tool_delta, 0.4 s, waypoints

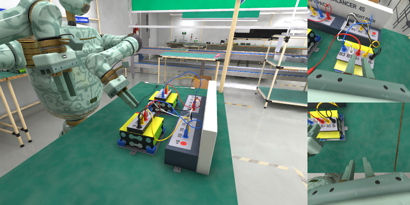R -249 178 451, 15 99 -3, -13 -1 -99, 25. L -75 270 585, 68 71 -18, -25 -1 -97, 20. Base. Camera 431, 1 41 91, 100 -1 0

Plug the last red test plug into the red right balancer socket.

R504484507500499501507 L504450435501488500500 B500500500
